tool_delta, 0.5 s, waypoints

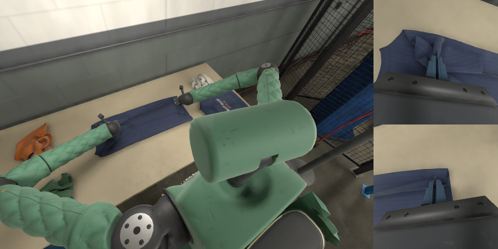R 3 998 917, -39 71 58, 83 0 56, 5. L -435 995 646, -39 72 58, 83 0 55, 2. Base. Camera 1828, 7 82 57, 100 -9 0

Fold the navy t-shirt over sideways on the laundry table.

R500500500500500500535 L501500499500500500538 B500500500
